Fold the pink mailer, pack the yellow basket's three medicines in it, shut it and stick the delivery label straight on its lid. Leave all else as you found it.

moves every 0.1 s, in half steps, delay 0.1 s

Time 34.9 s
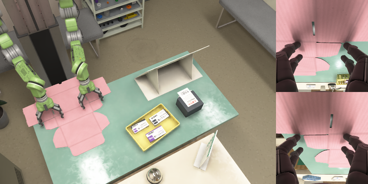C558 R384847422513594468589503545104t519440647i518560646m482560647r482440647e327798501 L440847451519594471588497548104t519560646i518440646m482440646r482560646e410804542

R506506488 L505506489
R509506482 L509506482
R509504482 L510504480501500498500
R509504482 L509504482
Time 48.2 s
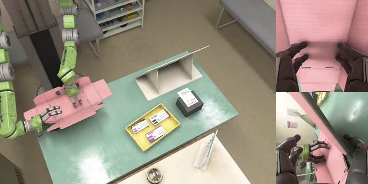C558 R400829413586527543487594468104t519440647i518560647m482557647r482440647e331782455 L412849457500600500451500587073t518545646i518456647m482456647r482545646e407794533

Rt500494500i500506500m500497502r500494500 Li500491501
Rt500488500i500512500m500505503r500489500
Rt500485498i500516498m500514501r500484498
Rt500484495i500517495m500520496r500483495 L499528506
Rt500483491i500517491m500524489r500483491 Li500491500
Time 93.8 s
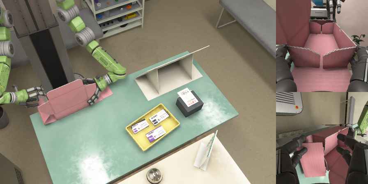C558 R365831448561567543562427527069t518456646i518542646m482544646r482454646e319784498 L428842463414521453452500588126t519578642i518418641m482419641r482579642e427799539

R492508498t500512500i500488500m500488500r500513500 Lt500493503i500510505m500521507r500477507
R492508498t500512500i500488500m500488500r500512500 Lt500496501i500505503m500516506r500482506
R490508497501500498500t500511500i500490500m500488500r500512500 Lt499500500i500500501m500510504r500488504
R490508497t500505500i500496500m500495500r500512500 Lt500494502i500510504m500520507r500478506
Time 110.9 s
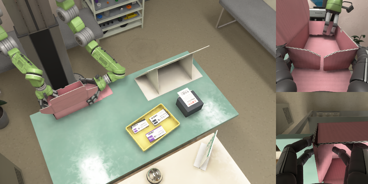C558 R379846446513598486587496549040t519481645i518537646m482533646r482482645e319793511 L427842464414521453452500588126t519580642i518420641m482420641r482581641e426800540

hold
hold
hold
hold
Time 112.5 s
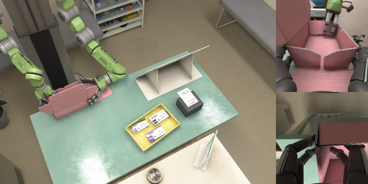C558 R378846446511598486587497549029t519485644i518530646m482527645r482485644e319792511 L427842464414521453452500588126t519582641i518417640m482418640r482583639e426800540

Rm500487496r500515494 Lt500496502i500506503m500506503r500495503
Rt500507497i500488497m500487496r500516493 Lt500498501i500501501m500502501r500499501
Rt500507497i500488497m500487496r500516493 Lt499500500i500498500m500499500r500501500
Rt500512496i500485495m500486496r500521491 Lt500501499i500497498m500498499r500502499
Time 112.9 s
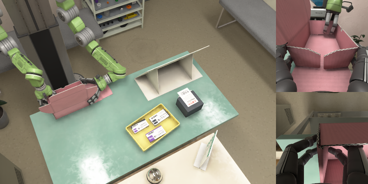C558 R378846446511598486587497549015t519489642i518520643m482517643r482489643e319792511 L428842464414521453452500588126t519582641i518417640m482418641r482583640e427800539

Rt500512497i500487496m500488497r500521492 Lt500502499i500498498m500498499r500503498
Ri500485495m500486496r500521491 Lt500502499i500498499m500498499r500504498
Rt500510496i500485494m500484494 Li500499500m500498499
Ri500486494m500485494r500519490 Lm500497499r500502499
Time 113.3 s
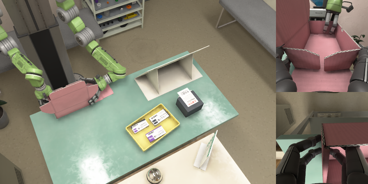C558 R378846446511598486587497549004t519494642i518515643m482515643r482495642e319792511 L428842464414521453452500588126t519585639i518411637m482415639r482587638e427800540

R501500503t500509495i500485493m500484493r500520489 Lt500496502i500510505m500505502r500494503
R501502503t500510495i500484493m500483493r500521488
R501504503t500510494i500483492m500482492r500522487 Lt500495503i500511506m500507504r500493504
R502504501t500511494i500482491m500481492r500523486 Lt500495503r500495503
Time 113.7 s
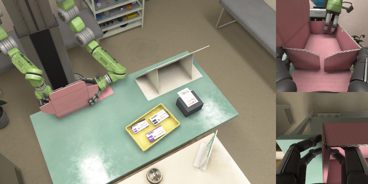C558 R378846446511598486587497549004t519495642i518515642m482514643r482495643e319793511 L427842464414521453452499588126t519585640i518413638m482417640r482585639e427800540

Rt500512493i500481490m500480491r500524485 Lt500495503i500509505r500494503
R501502503t500513493i500480490m500479491r500525485 Lt500494503i500510505m500507503r500494503
R501504503i500479489m500478490r500526484 Lt500493503i500511505m500508503r500493503
Rt500514492i500478488m500477489r500527483 Lt500493503i500512505m500510503r500492503
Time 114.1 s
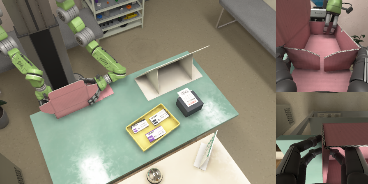C558 R378847446511598486587497549003t519495642i518514642m482514643r482495643e319793511 L428842464414521453452500588126t518583641i518415639m482417640r482584640e427800540

Rt500515491i500476487r500528482 Lt500492503i500513505m500510504r500490504
Rm500476488r500529481 Lt500492504i500513506m500511505r500489505
Rt500516490i500474486m500474487r500529480 Lt500491504i500513506m500513505r500488505
Rt500517490i500473485m500473486r500530479 Lt500494503i500508504m500509504r500492504
Rt500517489i500472484m500473485r500531478 Lt500499501i500502501m500502501r500498501
Rt500518489i500472483m500472485r500532477 Lt500501499i500500499m500499499r500501499
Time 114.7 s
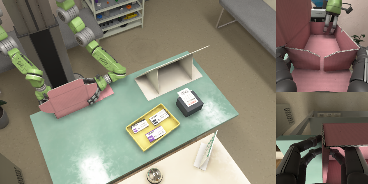C558 R378847446511598486587497549003t519495642i518514642m482514643r482495642e319793511 L428842464414521453452500588126t518582641i518417640m482418640r482583640e427800539

Rt500519488i500471482m500471484r500533476 Lt500501499i500499499m500498499r500502499
Ri500470481m500470483 Lt500501498i500499499m500498498r500502498
Rt500519487i500469480m500469482r500534475 Lt500501499m500499499
hold
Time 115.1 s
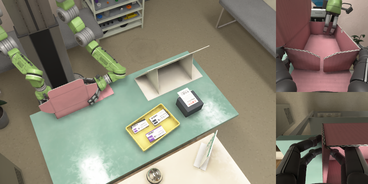C558 R378847446511598486587497549003t519495642i518514642m482514643r482495642e319793511 L427842464414521453452500588126t518584639i518415638m482415638r482585638e427800540

Lr500499501
L503498504m500501500r500499501
L519500512502500496500m500501501
L535500520503500495500
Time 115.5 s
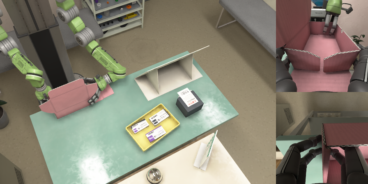C558 R378847446512598486587497549003t519495642i518514642m482514643r482495642e319793511 L429842465414522453452500588126t518585639i518415638m482416639r482585639e427800540

L542500524504500493500t500503498i500499500m500498500r500502499
L542500524504502493500t500504498i500498500m500497499r500504499
L536500521503502495500t500504498i500497499m500496498r500504498
L530498515503500495500t500503499i500497499m500497498r500503498
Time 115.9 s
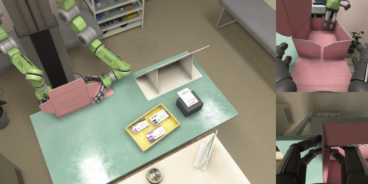C558 R378847446511598486587497549003t519495642i518514642m482514643r482495642e319793511 L438842469415526454453500588126t518588637i518413638m482413638r482588638e432798539

Lt500502499m500497498r500502499
L503498504i500498499
Rt500519489i500468479m500469483
hold
L506498505501502498500t500496503i500504503m500503502r500495503
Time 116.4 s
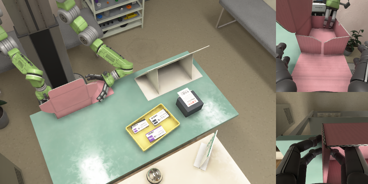C558 R378847446511598486587497549003t519495642i518514642m482514643r482495642e319793511 L440842470416528454452500588126t518590636i518410637m482410636r482590637e433797539

L528494521505502491500t500495504m500504503r500494504
L550484534509500482500t500495504i500505504m500504503r500494504
L560470546515500470500t500495503i500505503m500504503r500495503
L554458548518502460500t500495503i500505503m500504503r500495503
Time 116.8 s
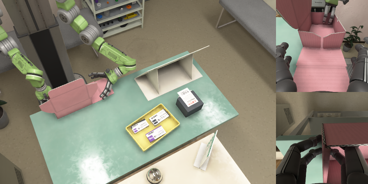C558 R378847446511598486587497549003t519495642i518514642m482514643r482495642e319793511 L449840476420541457453500588126t518584641i518415640m482415639r482584641e434794541

L536452539516510452500t500496503i500505504m500504503r500496503
L517456524508522450500t500497502i500504503m500504503r500496503
L496464507499532454500t500497502i500505503m500505503r500496503
L484472496491540460500t500496502i500508503m500505503r500494503
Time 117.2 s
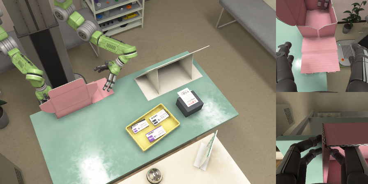C558 R378847446511598486587497549003t519495642i518514642m482514643r482495642e319793511 L454832482434568469466509593126t518579644i518421644m482419643r482579644e430788542

L480478492488544462500i500507503m500505503r500494503
Ri500467478r500533476 L480480492488544462500t500497502m500505503r500494502
L479478494488542462500t500497501i500504501m500505502r500495501
L477478493487542464500t500497501i500506500m500506501r500494500
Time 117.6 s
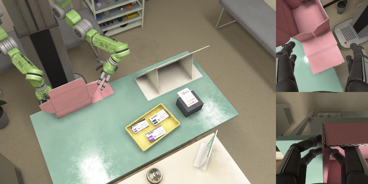C558 R378847446511598486587497549003t519495642i518514642m482514643r482495642e319793511 L450828481448583481500523597126t518575646i518427647m482425646r482572647e424785542

L477480493487544464500t500496501m500505501r500495500
L475480492487544464500t500496500i500504500m500505500r500496500
L473480491487542464500t500495500i500505500m500505500r500495500
L467482485488544467500t500496500i500505500
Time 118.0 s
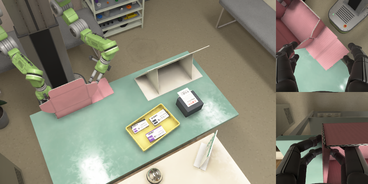C558 R378847446511598486587497549003t519495642i518514642m482514643r482495642e319793511 L446824479466593486537527589120t518570647i518434647m482432647r482566647e418787543

L454486476486546470500t500496500i500505500m500504500r500496500
L439488465486548475500t500496500i500504500m500504500r500496500
L423494449487550482500t500496500i500504500m500504500r500496500
L408498437488548487500t500496500i500505500m500504500r500496500
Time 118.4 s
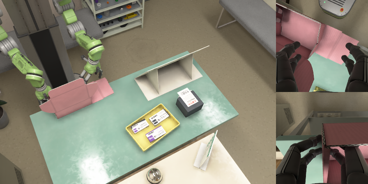C558 R378847446511598486587497549003t519495642i518514642m482514643r482495642e319793511 L435822472480597486570524568109t518564647i518440647m482437647r482561647e414792542

L406500434489542495500t500496500i500505500m500504500r500496500
Ri500467477m500469483 L412500435492534498500t500496500i500505500m500504500r500496500
L423500440492522503500t500496500i500505500m500504500r500496500
L432502445493512505500t500496500i500505500m500504500r500496500
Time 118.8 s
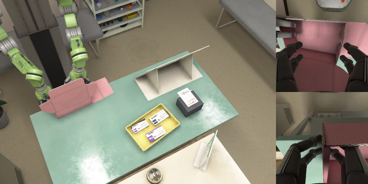C558 R378847446511598486587497549003t519495642i518514642m482514643r482495642e319793511 L416822458479597486585525546098t518559647i518446647m482442647r482556647e412794534

L440504447494504508500t500496500i500505500m500504500r500496500
L441504445495500511500t500496500i500505500m500504500r500495500
L441504445495498511500t500496500i500505500m500504500r500495500
L441504445494498508500t500496500i500505500m500504500r500495500
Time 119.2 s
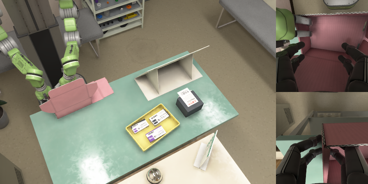C558 R378847446511598486587497549003t519495642i518514642m482514643r482495642e319793511 L403824446473595483584531544087t518554647i518452647m482446647r482551647e410795527

L443506449494500508500t500496500i500505500m500504500r500495500
L450506457495500509500t500496500i500505500m500505500r500495500
Rt500518488i500467476r500532477 L462508469t500496500i500505500m500505500r500495500
L473508482t500496500i500505500m500505500r500495500
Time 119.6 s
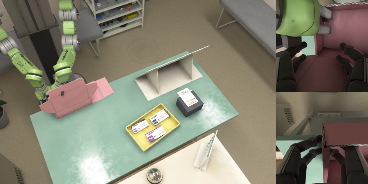C558 R378847446511598486587497549003t519495642i518514642m482514643r482495642e319793511 L393825436469593481583536543076t518549647i518457647m482452647r482545647e408794520

L479510489497498501500t500496500i500505500m500505500r500495500
L483510494t500496500i500505500m500505500r500495500
L490506497t500497500i500505500m500505500r500495500
R499500502 Lt500496500i500505500m500505500r500495500
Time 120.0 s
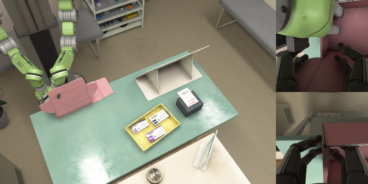C558 R378847446512598486587497549003t519495642i518514642m482514643r482495642e319793511 L389827434469593480583537543066t518545647i518463647m482457647r482540647e407795520

Lt500495500i500505500m500505500r500495500
Lt500495500i500505500m500505500r500495500e500460509
Lt500495500i500505500m500505500r500495500
Lt500495500i500505500m500505500r500495500e500458509
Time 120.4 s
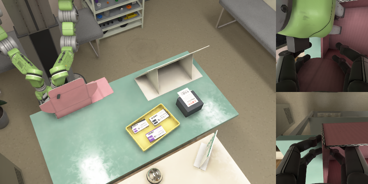C558 R378847446512598486587497549003t519495642i518514642m482514643r482495642e319793511 L389827434469593480582537543055t518539647i518468647m482463647r482534647e407795520

Lt500495500i500505500m500505500r500495500
Lt500495500i500505500m500505500r500495500
Ri500467476m500470484 Lt500495500i500505500m500505500r500495500
Lt500495500i500505500m500505500r500495500
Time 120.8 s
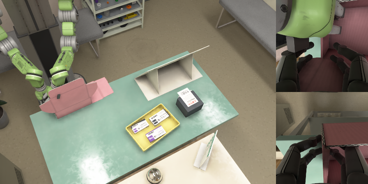C558 R378847446512598486587497549003t519495642i518514642m482514643r482495642e319793511 L389827434469593480582537543043t518533647i518474647m482468647r482528647e407795520

Lt500495500i500505500m500505500r500495500
Lt500494500i500505500m500505500r500495500
Lt500494500i500505500m500505500r500495500
Lt500494500i500505500m500505500r500495500
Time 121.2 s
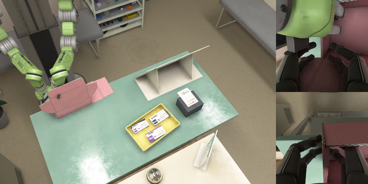C558 R378847446512598486587497549003t519495642i518514642m482514643r482495642e319793511 L389827434469593480582537543030t518526647i518480647m482474647r482523647e407795520

Lt500494500i500505500m500505500r500495500
Lt500494500i500505500m500505500r500495500
Lt500494500i500505500m500505500r500495500
Lt500494500i500505500m500505500r500495500
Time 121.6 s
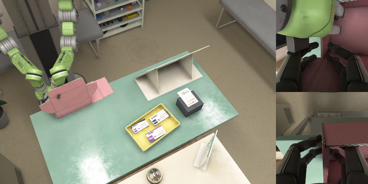C558 R378847446512598486587497549003t519495642i518514642m482514643r482495642e319793511 L389827434469593480582537543017t518518647i518485647m482480647r482517647e407795520

Rt500518489i500466475r500532478 Lt500494500i500505500m500505500r500495500
Lt500494500i500505500m500505500r500495500
Lt500494500i500505500m500506500r500494500
Lt500494500i500506500m500506500r500494500
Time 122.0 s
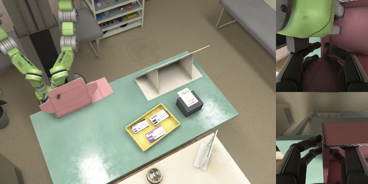C558 R378847446512598486587497549003t519495642i518514642m482514643r482495642e319793511 L389827434469593480582537543004t518511647i518491647m482486647r482511647e407795520

Lt500494500m500506500r500494500
L499502502t500495500m500506500r500495500
L499510502m500506500
L497518501t500497499i500504499m500502499r500498499
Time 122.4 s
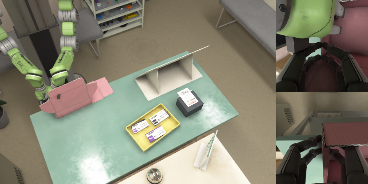C558 R378847446512598486587497549003t519495642i518514642m482514643r482495642e319793511 L389828434469593480582537543000t518506648i518493648m482492647r482506647e407795520

L499522502t500495498i500508497m500505498r500494498
L499520502i500507497
L503520504t500495498i500507497m500505498r500494498
L506526505t500494497i500508497m500506497r500494497
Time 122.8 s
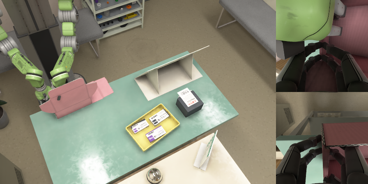C558 R378847446512598485587497549003t518495642i518514642m482514643r482495642e319793511 L389831434468593479582538543000t518506647i518493647m482492647r482505647e407796521

L508532506i500509497
L510538507t500496498
Li500510498m500505498
hold
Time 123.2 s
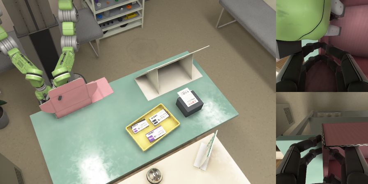C558 R378847446512598485587497549003t518495642i518514642m482514643r482495642e319793511 L389831434466592479582540542000t518503646i518490647m482492647r482504646e407796521

Ri500466474 L506536505r500495498
hold
Rt500516491i500468476m500473487r500529481
Rt500513492i500471479m500477489r500525484 Li500512498
Rt500511494i500474482m500480492r500523487
Rt500510495i500476484m500482493r500521488 Lr500496498
Ri500477486m500483494r500520489
Rt500509495i500478486m500484494
Rt500508496i500479487m500485494r500519490
Ri500480488m500486494r500518490
Rt500507497i500481489m500487495r500517491
hold
Ri500482490
Rt500505498i500486492m500491497r500513494
Rt500502499i500491495m500495499r500509496 Lm500505498
Rt501500500i500495497m500498500r500506497
Rt500498501i500497499m500499500r500504498
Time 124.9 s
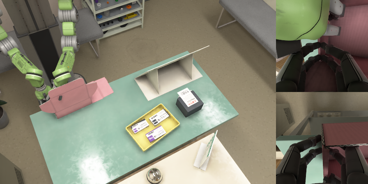C558 R378847446512598485587497548007t518492644i518515642m482516645r482494644e319793511 L390831434466592479581540542000t518503646i518490647m482491647r482504646e408796521

Rt500498501i500499500m500501500r500503499
Rr500502499
Rt500501499i500503501m500497498r500504498
Rt500506498i500498500m500492497r500509497
Ri500496500m500491498r500510497
Rt500506499i500493499m500489497r500512496
Rt500504499i500495499m500490497r500510496 L505540507
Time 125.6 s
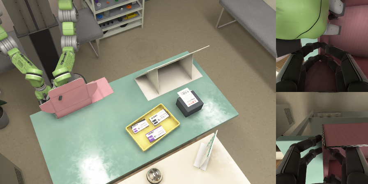C558 R378847446511598486587497549006t518494644i518516644m482516645r482495644e319793511 L390831434466592479581540542000t518503646i518490647m482491647r482504646e408796521

Rt500501500i500499500m500495498r500506498 L507544508
Rt500499500i500503501m500498499r500503499 L509550509
Rt500498501i500505502m500499500r500501500 L509552509
Rt500498501i500505501m500501500r500500499
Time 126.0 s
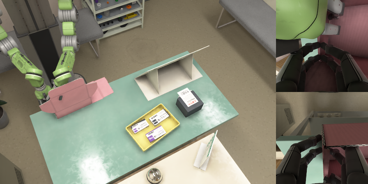C558 R378847446511598486587497549009t518493645i518518645m482517645r482494645e319793511 L390832434466591478581541542000t518502646i518488647m482490647r482504646e408796521

Rt500498501i500505501m500501500r500499500 Lt500496498i500518496m500510496r500493497
Rt500498501i500504501m500502501r500499501
Rt500493501i500494501m500497501r500491502
Rt500501501i500499501m500500501r500495502 Lt500499500i500514498m500507498r500498499
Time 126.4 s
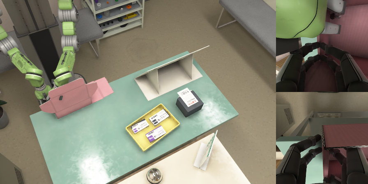C558 R378847447511598486587497549016t518490646i518522646m482518646r482491646e319793511 L390832434465591478581541542000t518501645i518488647m482490647r482502646e408797521

Rt500503501i500496501m500497501r500497501
Rt500504500i500496500m500501500r500499500
Rt500505500i500495500m500501500 Lt500497498i500518495m500510496r500494497
Rt500504500i500495500
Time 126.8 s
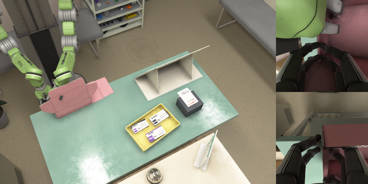C558 R378847447511598486587497549009t518492647i518517647m482518646r482488646e319793511 L390832435465591478581541542000t518501645i518487647m482490647r482503646e408797521

Rt500501500i500499500m500499500
Rt500504497i500491496m500491497r500508497 Lt500499500i500514497m500507498r500498499
Rt500509494i500484493m500484494r500515493
Rt500513493i500479491m500481492r500519491 Lt500499500
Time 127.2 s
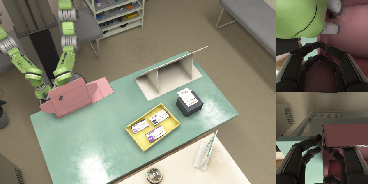C558 R378847447511598486587497549005t518494646i518515646m482515646r482493644e319793511 L390832435465591478581541542000t518501645i518488647m482490647r482503646e408797521

Ri500482492r500513494
Rm500484494 Lt500497499i500518496m500511496r500494497
R503502495
R503504495 Lt500499500i500515498m500507498r500498499
Li500515497r500498499
hold
Li500515497
Lt500497498i500519495m500511496r500494497
Rt500511494i500485493m500486494r500511495 Lt500499499i500515497m500508497r500497499
Rt500509496i500487495m500488496r500509497
Rt500508496i500489495m500490496r500507497 Lr500498499
Rt500507497i500490496m500491497r500506498
Rm500492497r500505498
Ri500491497m500493497 Lr500497499
Rt500506497
Ri500492497r500504498 L504552509
Rm500493498 L506558510
L510564512
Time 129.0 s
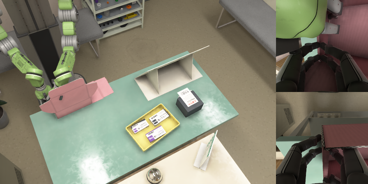C558 R378847447511598486587497549005t518493646i518514646m482515645r482493644e319793511 L390832435465591477581541542000t518501645i518487647m482490647r482503646e408797522

Rm500494498 L511570514
L511576514t500497499i500519496m500512496r500494497
L511578514m500514496r500494498
L510582516t500498499r500494498
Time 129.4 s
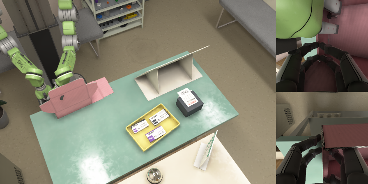C558 R378847447512598485587497549005t518493646i518514646m482515646r482493644e319793511 L391832435464590476581543541000t518499645i518485647m482487647r482500645e408797522

hold
Lt500498499i500522495m500515495r500494497
Lt500498498i500523494m500517494r500493496
Lt500497498i500524493m500518493r500492495
Rt500504498i500494498m500495498r500502499 L504574513m500517493r500493496
Rt500501500i500498500m500499500r500501500 L500556509t500508502i500513498m500506497r500505500
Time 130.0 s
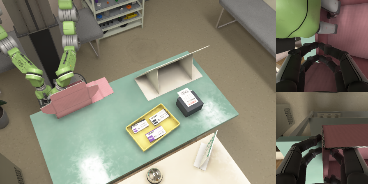C558 R378848447511598486587497549005t518494646i518515646m482515646r482494644e319793511 L391833435464590475580544541000t518498644i518485646m482488647r482499644e408798523

Rt500499500i500501500m500501500r500499500 L495534504511498488500t500525503i500494500m500489499r500523502
Rt500498500i500501500m500501500r500498500 L490512502t500532503i500482500m500478500r500534502
Rt500498500i500502500m500502500r500498500 L490488502505498491500t500527501i500479501m500476501
Rt500498500i500503500m500503500r500498500 L497460505i500480501m500481500
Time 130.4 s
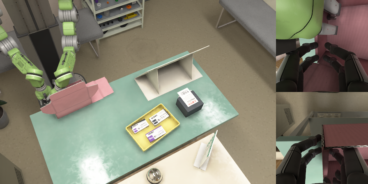C558 R378848446511598486587497549008t518492646i518516646m482517646r482492644e319793511 L390833435467592480581539544032t518525647i518476646m482476646r482523647e407796522

Rt500491500i500507500m500507500r500493501 L516444517i500492500m500493500
Rt500485501i500511500m500512500r500486502 L543456544i500499500m500499500r500502500
Rt500482501i500514500m500515501r500482502 L567472566m500502500
R501502503i500510500m500510500r500485501 L584484577i500502500
